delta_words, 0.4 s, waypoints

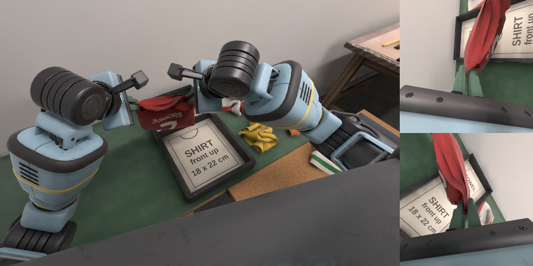R -22 338 385, -39 75 53, -7 -60 80, 8. L -175 335 355, 9 72 69, 25 65 -72, 6. Base. Head -15 52. Camera 1398, 0 79 61, 100 0 0

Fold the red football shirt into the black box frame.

R left 1 down 1 tipaway 0 close 3 L left 1 near 1 tipaway 0 open 1 B501500466
